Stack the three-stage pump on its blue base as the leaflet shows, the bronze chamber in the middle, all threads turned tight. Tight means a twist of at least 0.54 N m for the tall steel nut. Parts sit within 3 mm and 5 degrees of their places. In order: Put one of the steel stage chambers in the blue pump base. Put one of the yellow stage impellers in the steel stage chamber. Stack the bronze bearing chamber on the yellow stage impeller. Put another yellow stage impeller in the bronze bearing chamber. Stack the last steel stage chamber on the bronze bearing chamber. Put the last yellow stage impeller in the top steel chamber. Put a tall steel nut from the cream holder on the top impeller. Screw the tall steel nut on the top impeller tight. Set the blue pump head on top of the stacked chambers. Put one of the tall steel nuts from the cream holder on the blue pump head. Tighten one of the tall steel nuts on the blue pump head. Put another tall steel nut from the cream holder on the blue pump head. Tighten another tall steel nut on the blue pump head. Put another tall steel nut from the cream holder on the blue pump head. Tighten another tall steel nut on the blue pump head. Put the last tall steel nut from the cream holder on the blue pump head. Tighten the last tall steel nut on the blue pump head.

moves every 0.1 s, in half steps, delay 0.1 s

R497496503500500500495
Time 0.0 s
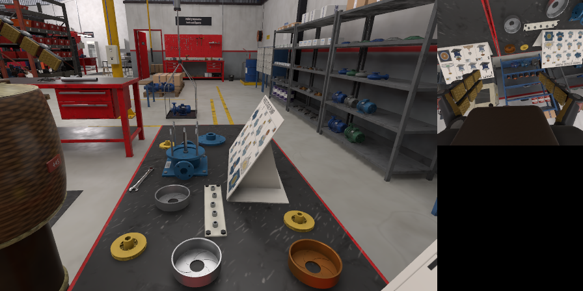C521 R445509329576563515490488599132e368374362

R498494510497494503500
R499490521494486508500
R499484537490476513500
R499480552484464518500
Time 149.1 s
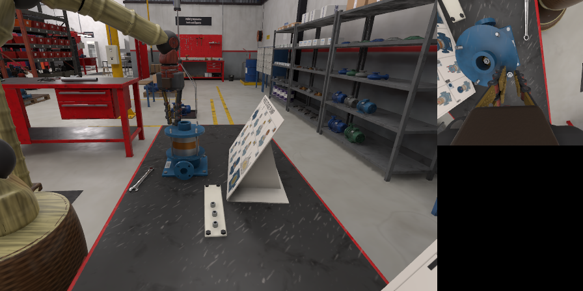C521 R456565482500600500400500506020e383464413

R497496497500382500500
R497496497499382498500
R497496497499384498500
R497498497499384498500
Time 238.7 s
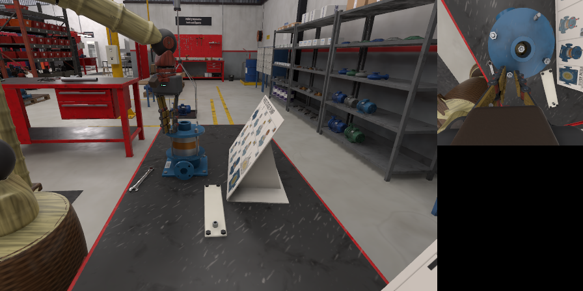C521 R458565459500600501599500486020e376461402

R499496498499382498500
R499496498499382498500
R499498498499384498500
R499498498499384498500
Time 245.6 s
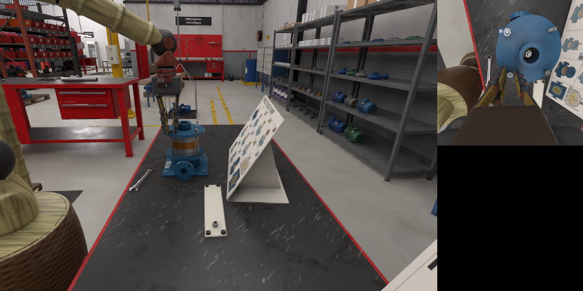C521 R458566459500600501600500506020e376461402

hold
hold
hold
R497496497
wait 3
R499496498499498498500
R499496498499496498480
R499496498500496500500
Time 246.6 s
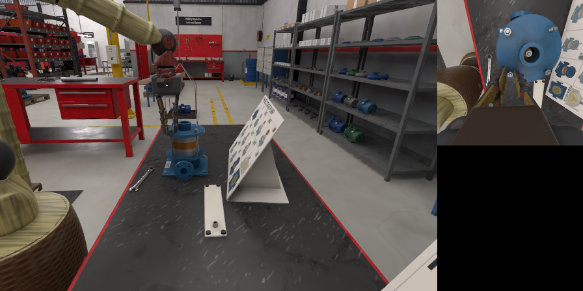C521 R458565459500600500600500507020e376461402

R499498498
hold
hold
hold
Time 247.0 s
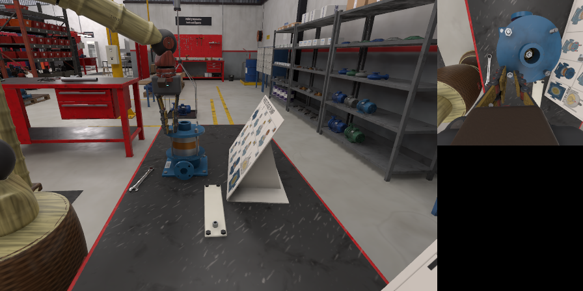C521 R458565459500600500600500509015e376461402

hold
hold
hold
hold
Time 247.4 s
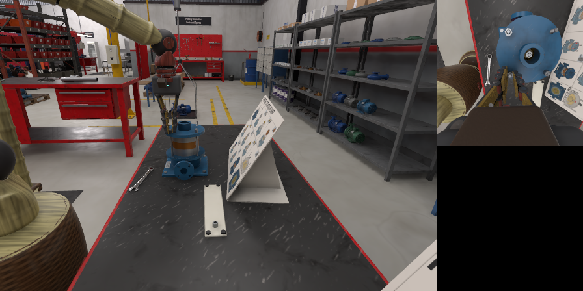C521 R458566459500600500600500509012e376461402

R499496498500508500500
R497496497500546500500
R497496497502588499500
R497496497503610500500
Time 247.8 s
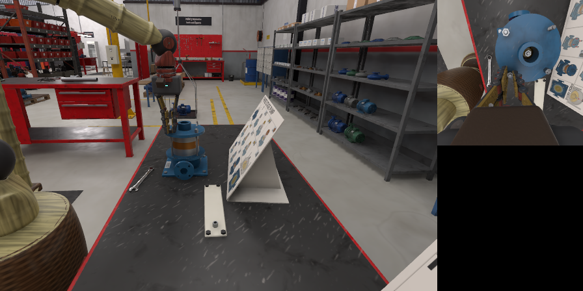C521 R458566459500600500599500486012e376461402

R497496497503614500500
R499496498501614502500
R499496498501614502500
R499496498503614500500
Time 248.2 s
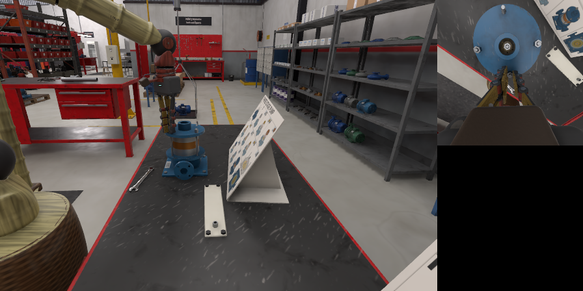C521 R458566459500600500565500424011e376461402

R499496498503614500500
R499496498503614500500
R499496498503614500500
R499496498503614500500
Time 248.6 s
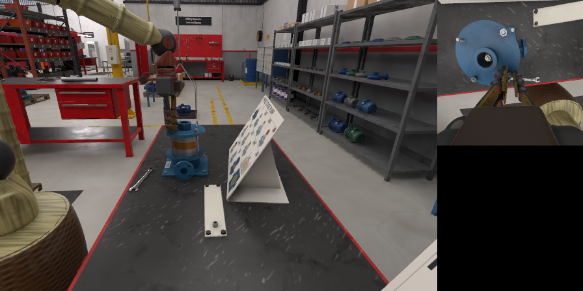C521 R458566459500600500487500401011e377461402

R499496496503608500500
R504496489502584499500
R509496480502558499500
R511496473500544500500
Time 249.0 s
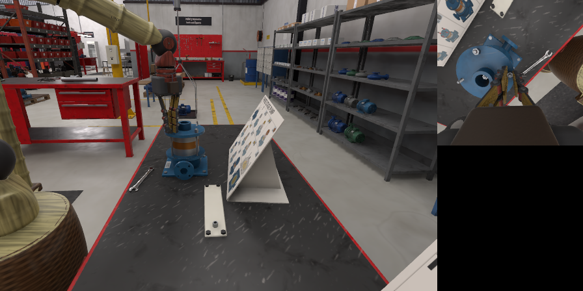C521 R458566459500600500424500435011e377461402

R512496467499540498500
R509496467496542498500
R506496466495542497500
R505496468493542498500
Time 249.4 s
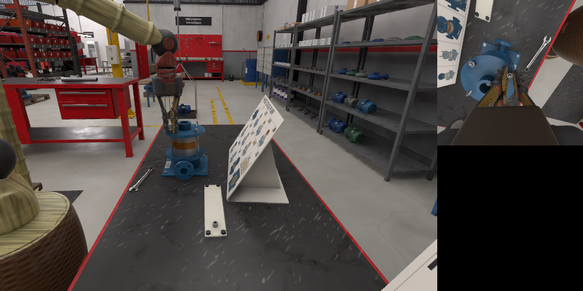C521 R458566459499600504406500465011e376461401

R502496467493538498500
R502496467492526496500
hold
hold
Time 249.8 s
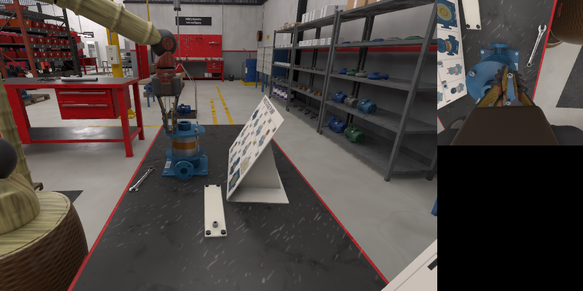C521 R458566459499600504401500485011e375460400

hold
R500496469492518499500
R499496470492532499500
R496496470492540499500
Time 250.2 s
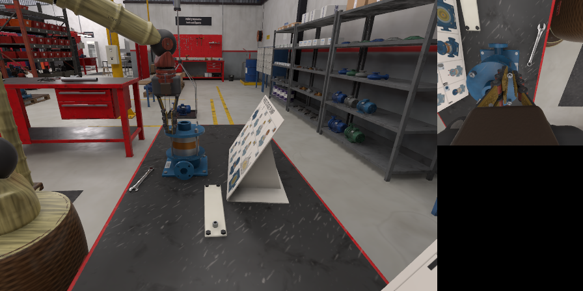C521 R458566459500600504401500490011e375460400

R495496468492538499500
R495496468490526500500
hold
hold
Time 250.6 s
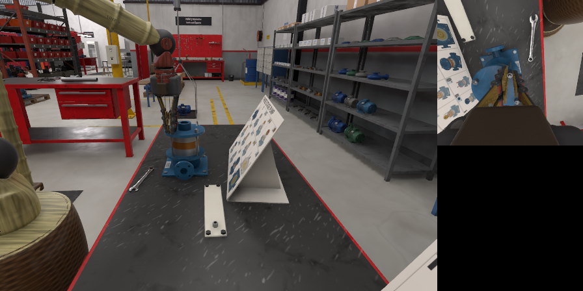C521 R458566459501600504401500512011e374460400

R497496484
R499496496493504501511
R500494500493502501500
hold
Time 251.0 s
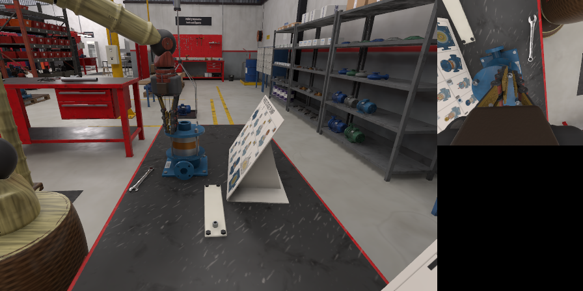C521 R458566459500600503401500513011e375460401

hold
hold
hold
hold
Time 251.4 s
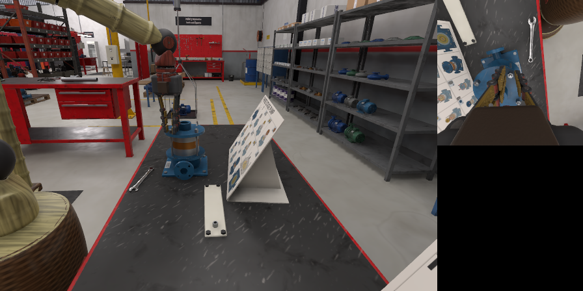C521 R458565458500600501401500514022e376461402

hold
hold
hold
R499476496
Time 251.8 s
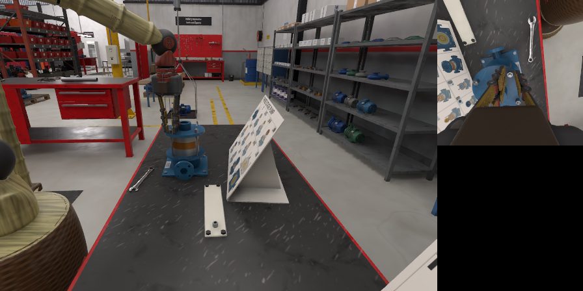C521 R458565459500600500401500514022e377461402

R501458492500498497503
R513446469505484488500
R527448442511466475500
R539462421511450463500
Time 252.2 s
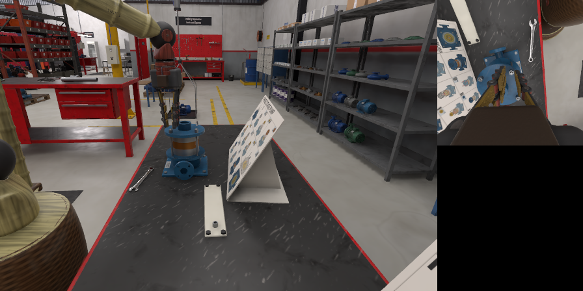C521 R459559457503600502400503509022e373459400

R544484415505440452500
R547506409497436446500
R550516407488438445500
R549528405478446454500
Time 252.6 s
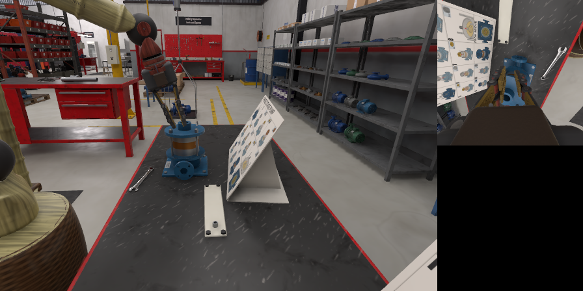C521 R469555440531594514411534471022e357458388

R548536407471452464500
R548542407467458475500
R548544407465462482500
R543548408462460492500
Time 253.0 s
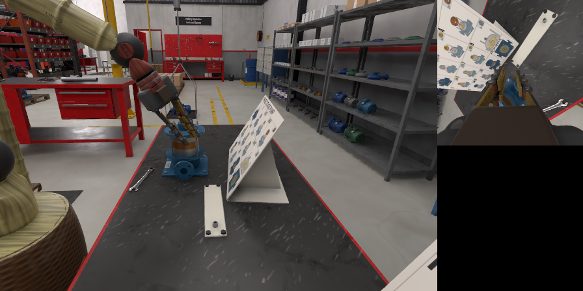C521 R480563421549586514439546435025e354460387

R542552409460456502500
R543552408460452515500
R543554408461450525500
R542554409466450531500
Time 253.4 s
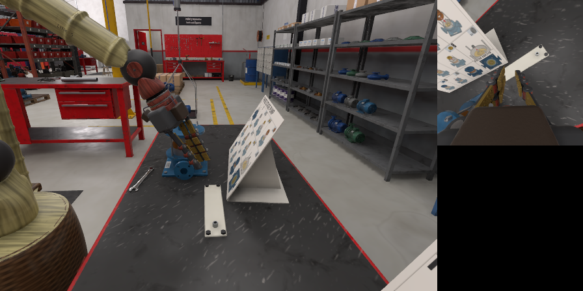C521 R490575400543590506469521407025e373462388

R538558414472450536500
R532564425482454541500
R526568440487460541500
R514560463494474534500
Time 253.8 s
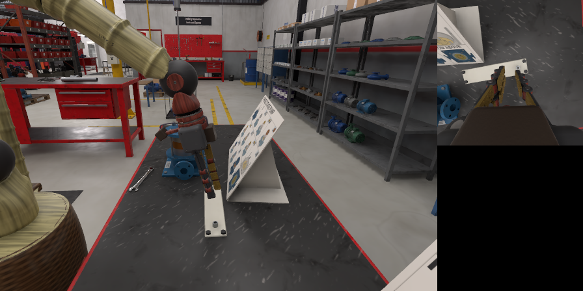C521 R498586386519598502497502400025e393466386

R503542485498490523500
R496520495499500511500
hold
hold
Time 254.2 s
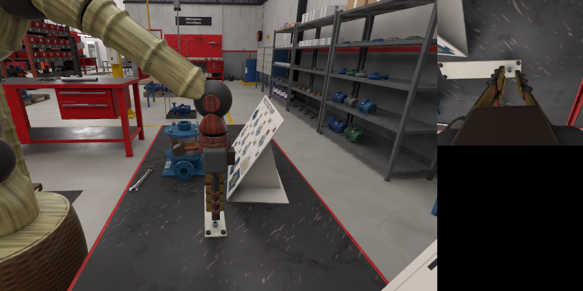C521 R500596381500600501509501400025e408473384

R498498501500500500500
hold
R500500500
R498508501
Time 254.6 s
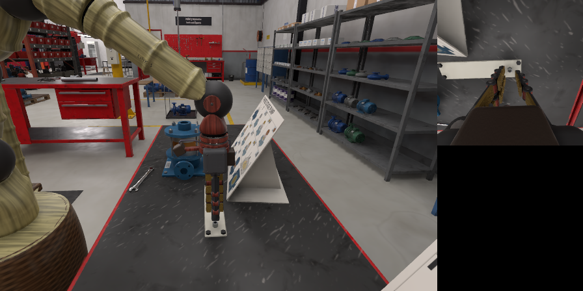C521 R500596381500600500508500400025e408473385

R498520501
R498528501
R498526501500500500484
R498522501
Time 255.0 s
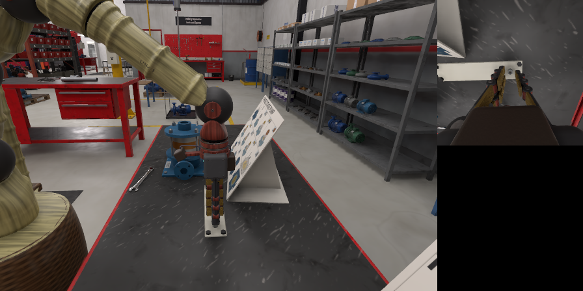C521 R500600381500600500508500400025e410475385

R497516500
R499510498
hold
hold
